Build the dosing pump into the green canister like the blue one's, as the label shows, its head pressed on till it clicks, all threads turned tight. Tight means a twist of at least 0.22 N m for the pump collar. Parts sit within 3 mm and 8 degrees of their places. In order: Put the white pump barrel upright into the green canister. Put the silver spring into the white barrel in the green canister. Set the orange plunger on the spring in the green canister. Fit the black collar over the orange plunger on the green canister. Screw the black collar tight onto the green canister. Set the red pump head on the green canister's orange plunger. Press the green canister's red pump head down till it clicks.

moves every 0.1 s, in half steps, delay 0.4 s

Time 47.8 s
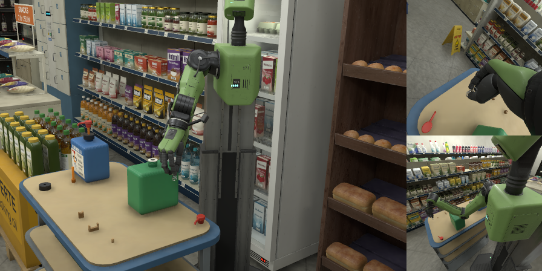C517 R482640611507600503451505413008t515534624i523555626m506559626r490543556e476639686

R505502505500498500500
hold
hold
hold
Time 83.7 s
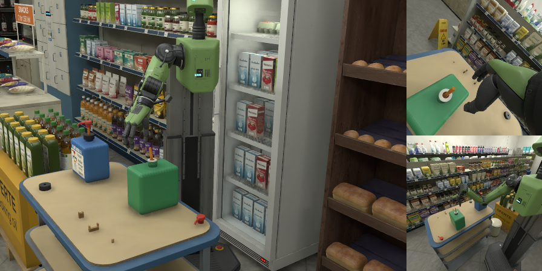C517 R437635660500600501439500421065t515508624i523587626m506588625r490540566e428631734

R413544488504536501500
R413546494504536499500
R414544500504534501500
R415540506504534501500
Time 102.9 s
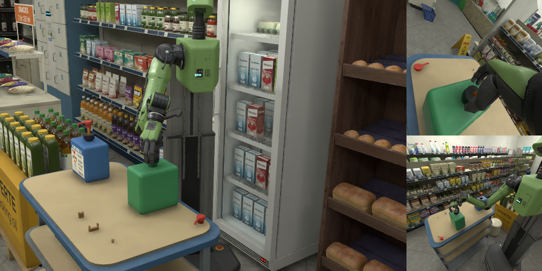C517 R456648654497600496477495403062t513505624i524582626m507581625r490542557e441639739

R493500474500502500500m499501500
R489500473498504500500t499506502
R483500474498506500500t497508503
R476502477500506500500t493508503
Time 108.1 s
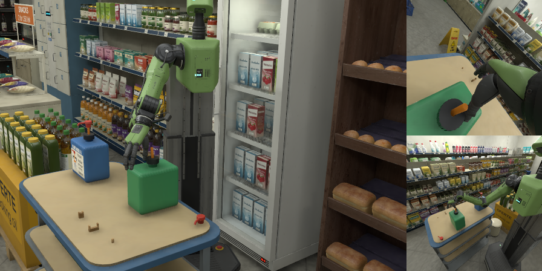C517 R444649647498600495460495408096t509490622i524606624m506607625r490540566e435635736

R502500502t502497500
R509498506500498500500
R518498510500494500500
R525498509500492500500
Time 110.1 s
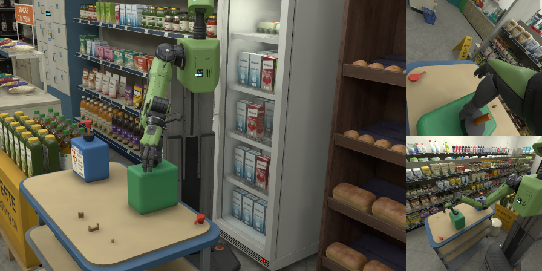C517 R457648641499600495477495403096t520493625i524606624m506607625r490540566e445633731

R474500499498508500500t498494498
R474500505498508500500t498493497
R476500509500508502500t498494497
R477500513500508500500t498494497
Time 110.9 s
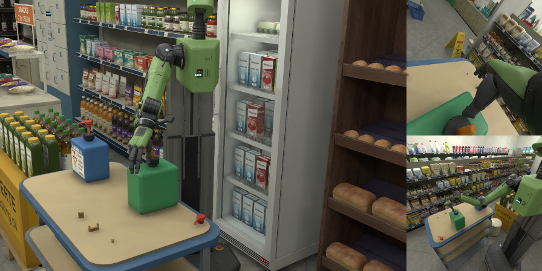C517 R448649638498600495467494406096t514494623i524606624m506607625r490540566e440632730

R497500522500504500500
R504502521502502500500t503498499
R510500522t503496499
R516500520500496500500
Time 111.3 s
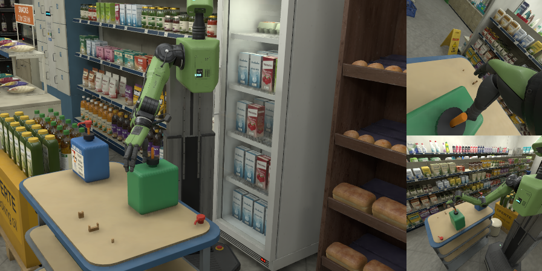C517 R444649643498600495461494408096t511493623i524606624m506607625r490540566e436634733

R519498516500494500500t505496499
R524498511500492500500
R527498506500492500500t507497500
R531498498500490500500t509498501
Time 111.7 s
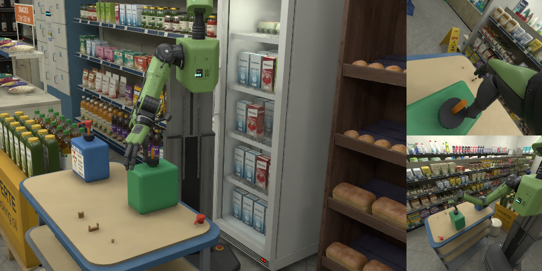C517 R444649648498600496461495408095t511496623i524606624m506607625r490540566e435636736

R532498495498490500500t510500501
R529498488498492500500t511503501
R526498483500492498500t511504501
R521498476500492500500t509505501
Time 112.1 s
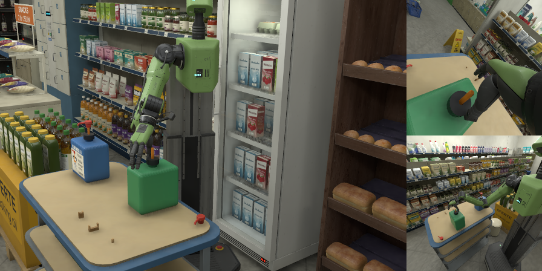C517 R449649650498600496467495406096t509490621i524606624m506607625r490540566e438637737

R516500473500492500500t504505501
R512500472t500505502
R507500475498496500500t496504502
R503498476t494504501
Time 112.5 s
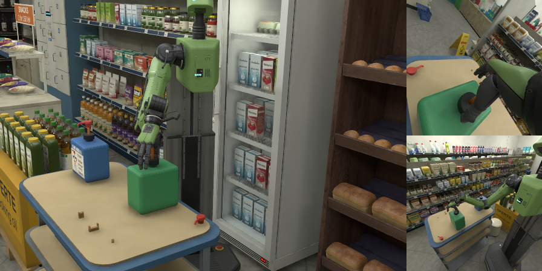C517 R455649649498600495474495404096t520487621i524606624m506607625r490540566e442637736

R497500475t493504501
R491500476500502500500t492504500
R486500479t491503500
R481500484500504500500t490503500
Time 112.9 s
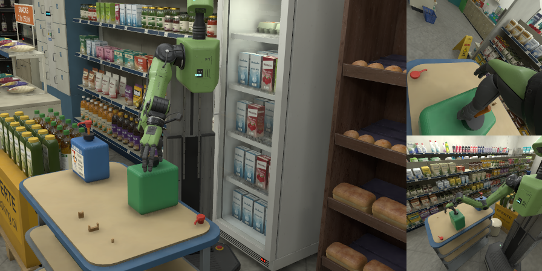C517 R458649644498600495478495403096t523488622i524606624m506607625r490540566e444635733

R478500489500506500500t489502500
R475500493500506500500t488501500
R474500497500506502500t489499500
R473500502500508500500t492498499
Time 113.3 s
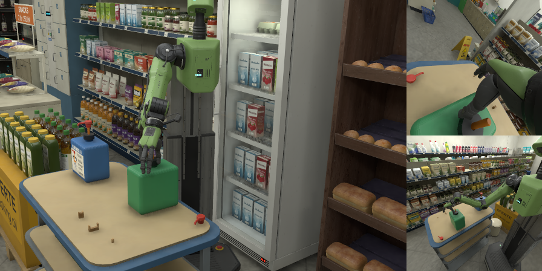C517 R456649639499600495476495403096t522492623i524606624m506607625r490540566e444633730

R474500509500508500500t496497499
R477500511500508500500t502496500
R479500514500508500500t505494500
R482500517500508500500t506494500
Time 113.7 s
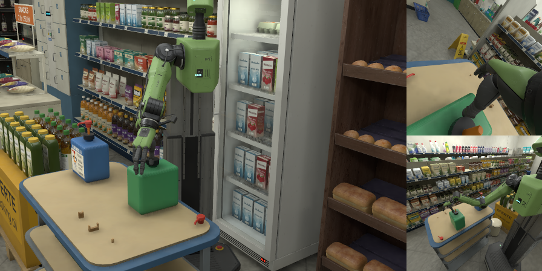C517 R450649638498600495470495405096t511495624i524606624m506607625r490540566e441632730

R485500521500508500500t506494499
R493500525500506500500t505493498
R495498523500504500500
R483500521500508500500t503489496
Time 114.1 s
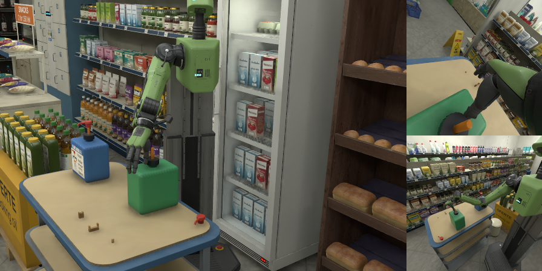C517 R445649640498600495464495407096t512492624i524606624m506607625r490540566e437633732

R472498515500512500500t503489496
R478498506500510500500
Rt499502501
Rt498504502
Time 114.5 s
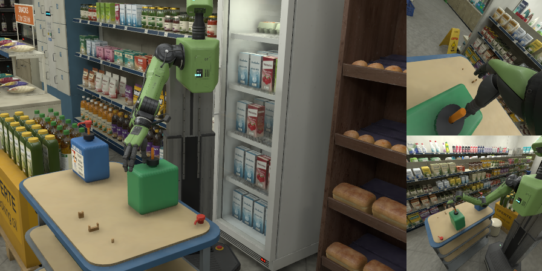C517 R443649645498600495460495409096t515491624i524606624m506607625r490540566e434634735

R500500500t498504502
R502500502t499508502i500492501m500496500
R506500509503494503500t499514502i500484502m500488500
R511500517507490506500t500511501i500485501
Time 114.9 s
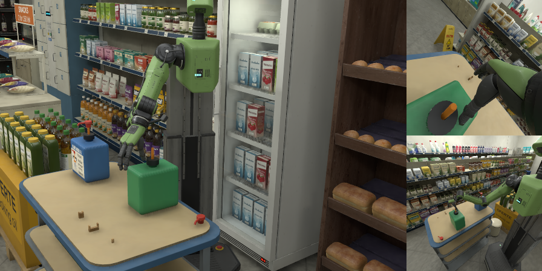C517 R439649646498600495455495411096t517483621i524606624m506607625r490540566e432634735

R516502520507486508500t500512500i500488500m500488500
R520502521505484507500t500510500i500491500m500488500
R524500521505482507500t500506500i500496500m500489500
R526500520507480508500t500506500i500497500m500495500
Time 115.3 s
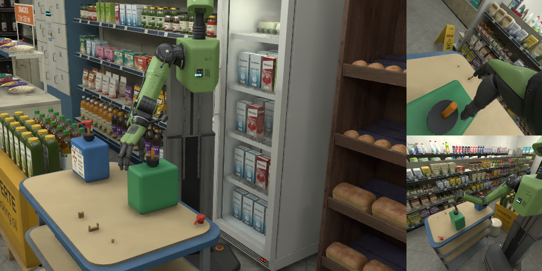C517 R440649647496600497457495410085t515496625i524594626m506599625r490540566e433634735

R529502516507480508500t500502500i500499500m501500500
R532502515505478507500t500509500i500496500m500498500r500500499
R532502513505476507500t500501500i500499500m500498500r501500500
R532502513505476507500t500509499i500495499m500494499r500500498
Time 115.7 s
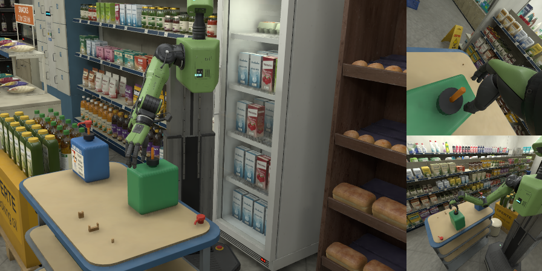C517 R444649652491600500469497405063t515507625i524584626m506585625r490540566e435636737

R534500511503476507500t500498500i500501500m500499500r500500501
R533500509503476507500t501497500i500502500
R521500508501484504500r500500501
R510500508502492502500m500501500
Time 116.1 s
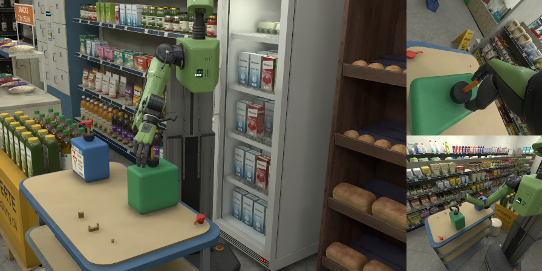C517 R450650655485599502486499401056t514512625i524582626m506584625r490540566e439638739

R503500507
R499500504500500500500t500501500
Rt500501500
hold
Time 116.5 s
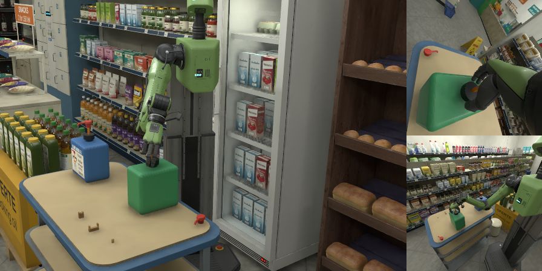C517 R455650657480598500500500400058t515510624i524583625m506583625r490540566e441640740

hold
hold
Rt500505500i500495500m500495500
hold
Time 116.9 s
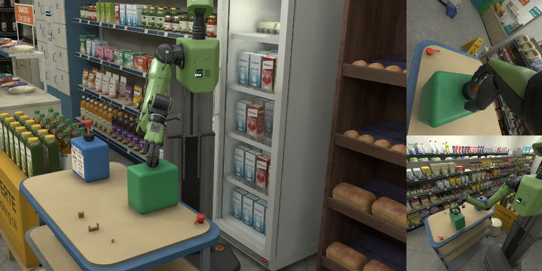C517 R455650658480598501500501400058t515510624i524583625m506583625r490540566e441640740

Ri500495500m500495500
Rt500504500i500495500m500495500
Rt500504500i500495500m500495500
Rt500504500i500495500m500495500
Rt500504500i500499500m500495500
Rt500499500m500495500
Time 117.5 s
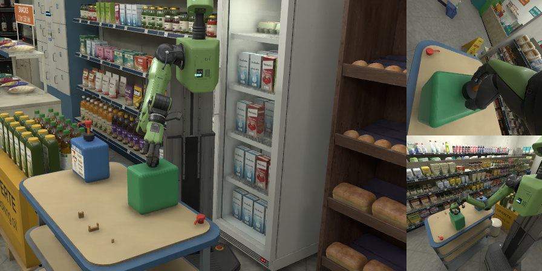C517 R455650658480598501500501400048t515515624i524578625m506578625r490540566e441640740

Rt500508499i499495499m500497499
Rt501523495i499487498m500490497r500500497
Rt503537488i498481495m500484493
Rr500500497
R502498498500504498500r500500497
R502498498500512492500t503537487i498480495m499483494r500500497
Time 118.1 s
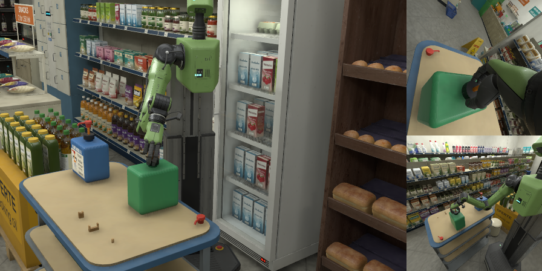C517 R455650658480598501500501400041t515518625i524575625m506572626r490540566e441640740

R500496498499518487500t503534489i498482496m499485495r500500497
R500496498499522485500t504536488m499484494r500500497
R498496498497526485500t506538486i498481495m499483493
R498496500497528485500r500501497
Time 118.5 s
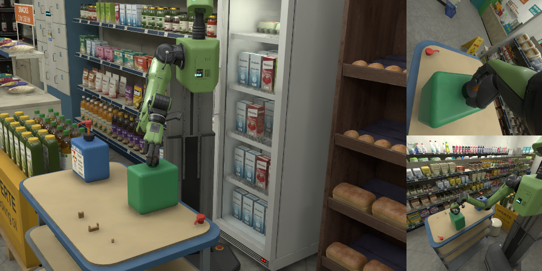C517 R455650658481598501498501400038t515519624i524574625m507571625r490540562e441640740

R498496500495526485500t509538486m500483494
R498496500495524485500
R498496500495522487500t512538486r500501499
R498496500497522487500
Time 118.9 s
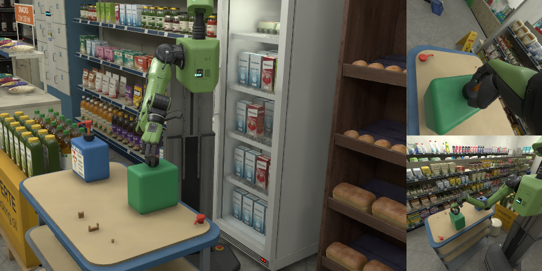C517 R455650658494600502478501402037t511520624i525573625m506571624r490541558e441640740

R498496500496516491500t514538486r500501499
R500498498497508495500
Rt516538486i496482495m498483494r500501499
hold
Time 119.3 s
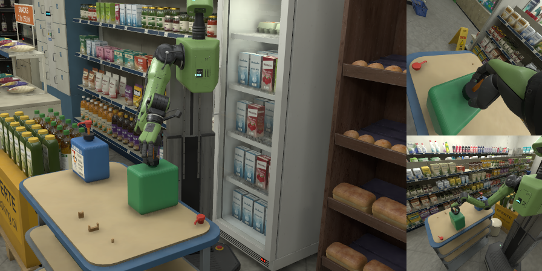C517 R455650658504600499463501407037t509520624i525572625m507572625r490542556e439640740

hold
R500496498499508496500t517538486
R498498500496514491500
R498498500494520489500t518539486
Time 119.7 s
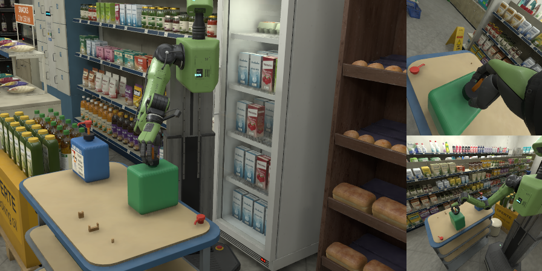C517 R455650658506600498460500408037t509520624i524572625m506571625r490543555e439640741

R498498500493522486500
R498498500493522486500t519539485
R498498500492520488500
R498498500492518488500t520539485
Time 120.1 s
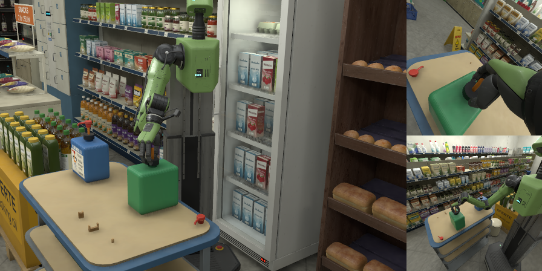C517 R455650658510599495453501412037t509520624i524572625m505571625r490543555e439640741

R498498500492516488500
R498498500493512492500
R500498498
hold
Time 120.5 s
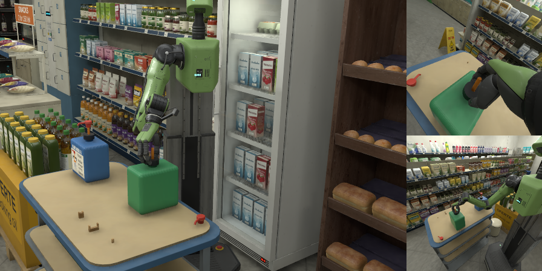C517 R455650658518598488443501418037t509520624i524572625m506572625r490543555e437641743

hold
Rt521538485i496480494
R502500498500500500500
hold
R502500498
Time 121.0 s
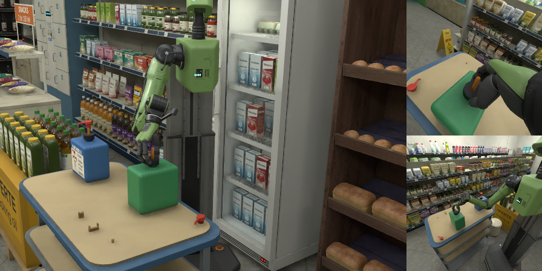C517 R455650658520597485440500420037t509521624i524572625m506572625r490543555e436642744

hold
Rt514524494i498488497m500488497
R500498498t503504500i500498500m500498500
R499498496502504500500t500499500i500501500m500501500
R499498496t501497500i500502500m500502500
R500498498t502497500i500504500m500503500
Rt503494500i500506500m500506500r500499502
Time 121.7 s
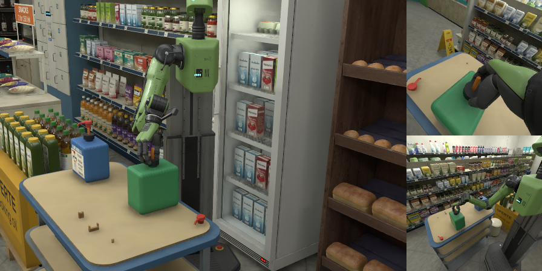C517 R455650658520597486441500419038t509520624i523573625m505573625r490543555e437642744

R498496500t505490500i500509500m500510500r500499505
R498490500500502500500t506492500i500506500m501507500r500499506
R500480500t504497500m501503500r500499505
R500464500500504500500t502501501i501501500r500499505
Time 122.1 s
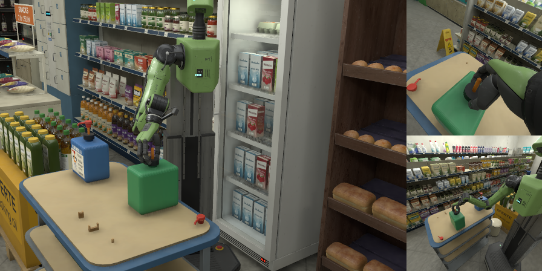C517 R456649657520597486440501420045t508516624i523576626m505576625r490543555e437641744

R500452500r500499504
R502450498500504500500r500499504
R502454500t501501500
R502460502502502500500
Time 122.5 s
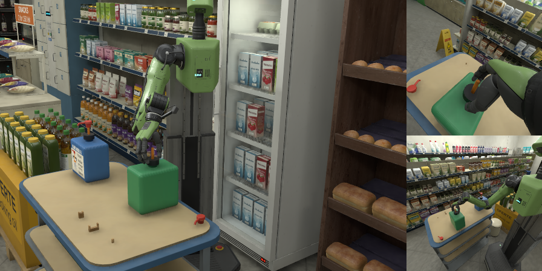C517 R455646657520597486439501421060t514508624i523583626m506583625r490542562e437640741

R500468502502502500500
R500482502
hold
R500500500
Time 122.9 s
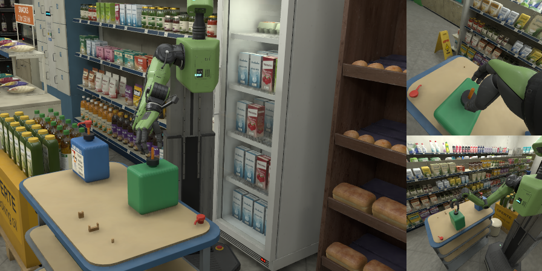C517 R456636657520597485437501422058t515510625i524583626m506583625r490540566e438636736

hold
R505500495500498500500t500505500i500495500m500495500
R514498483502490502500
R527496469503480505500i500495500m500495500
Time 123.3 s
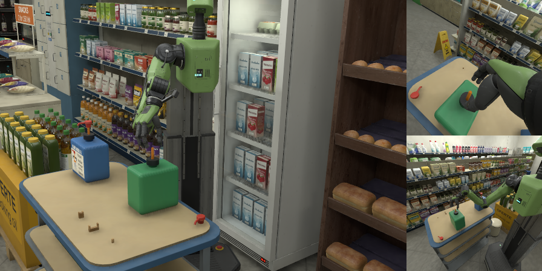C517 R455633658520597486437502423058t515510624i524583626m506583625r490540566e438635734

R539494459501472506500t500503500i500499500m500499500
R548494457500468508500t501514498i499493499m500494499r500500498
R554496458500466508500t500501500i500498500m500499500r499500500
R556498459499468506500i500499500r500500501
R559498461499468506500i500503501r500500501
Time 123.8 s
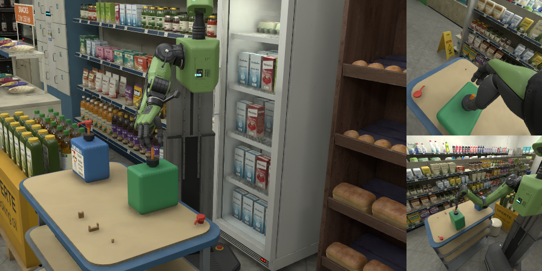C517 R459632653519598489445501416049t515515624i524578626m506578625r490540566e444633730

R563500462498466508500i500502500
R565500463498466508500m500501500
R567500463498468508500
R571500464498468508500
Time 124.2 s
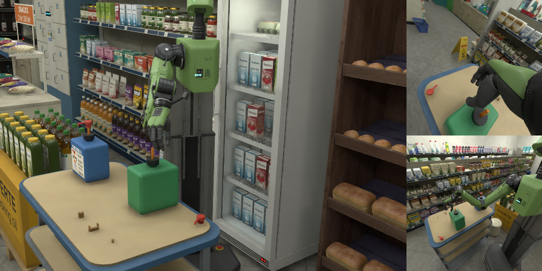C517 R469632645516599493464499407042t515519624i524575625m506576625r490540566e451630726

R571502466498470508500
R564500469499474506500
R552500474499478506500
R541500482499482504500
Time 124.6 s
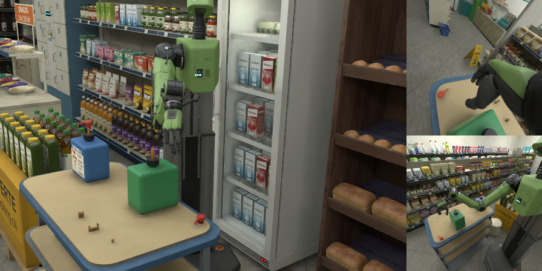C517 R485632636510599497492497400046t515516624i524577625m506577625r490540566e465623721

R529500488499488504500
R516498493
hold
R500500500498500500500
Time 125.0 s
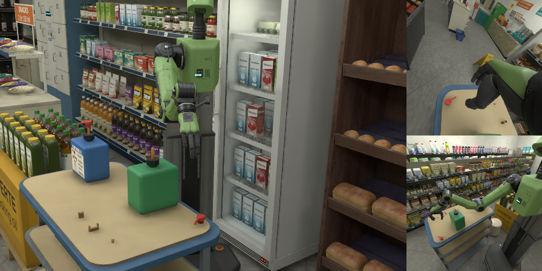C517 R497632629506600498512497401046t515516624i524577625m506578625r490540566e472617717

hold
hold
B500500496
B500500484
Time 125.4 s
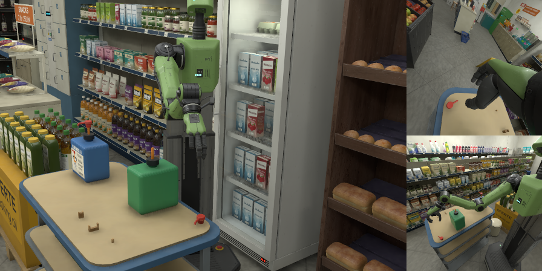C517 R500632628505600498516497401046t515516624i524577625m506578625r490540566e473616716

B500500467
R496500501 B500500456
B500500458
R498500502 B500500472
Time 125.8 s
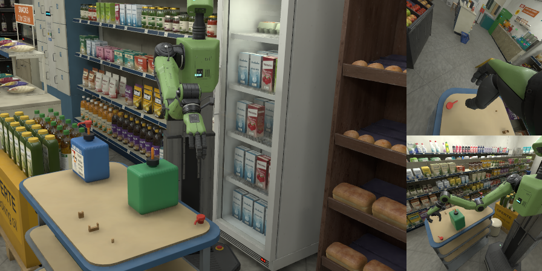C517 R499632628505600497515496401046t515516624i524577625m506578625r490540566e471616717

R504500501
R508500500
hold
hold
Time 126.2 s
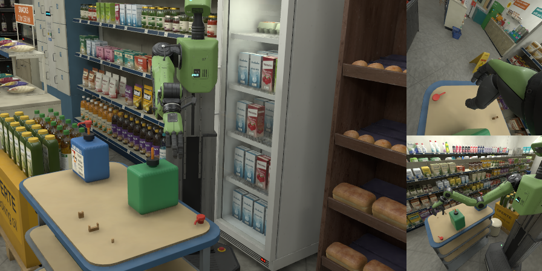C517 R476632629505600497503496400046t515516624i524577625m506578625r490540566e460616720

hold
hold
hold
hold
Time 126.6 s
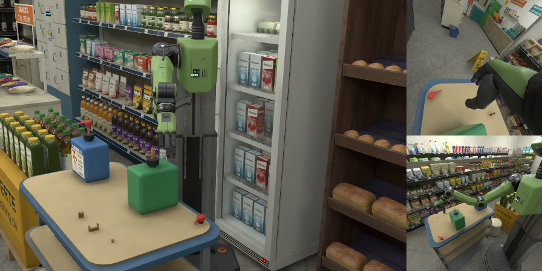C517 R476632629505600497503496400046t515516624i524577625m506578625r490540566e460616720

R502502500
R500512500e500512500
R500528500e500528500
R500542500e500540500
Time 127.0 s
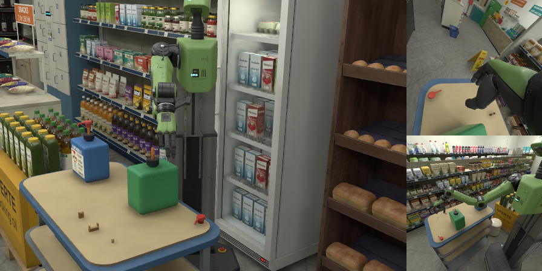C517 R475632629505600497503496400046t515516624i524577625m506578625r490540566e460616720

R500550500e500546502
R500550500e500546502
R500546500e500544502
R500540500e500542500
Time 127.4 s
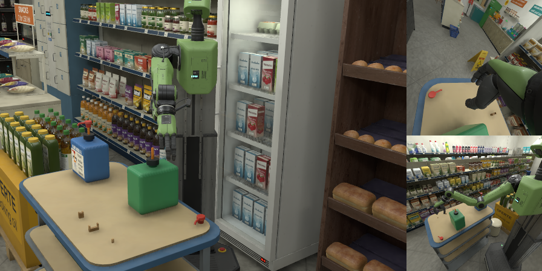C517 R475636629505600497503496400046t515516624i524577625m506578625r490540566e460621720

R500542500e500542500
R500540500e500540500
R500540500e500540500
R500538500e500540500
